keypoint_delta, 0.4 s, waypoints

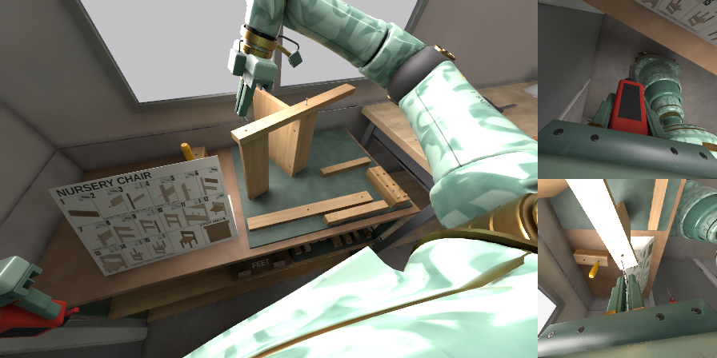R -66 224 402, -34 94 -7, 46 10 -88, 6. L -406 391 11, 13 96 -26, 90 0 45, 42. Base. Head -27 50. Camera 627, 0 77 64, 100 0 0

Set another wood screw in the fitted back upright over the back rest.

R555514529425446463412440467 L500499500492500496509500505 B500500500
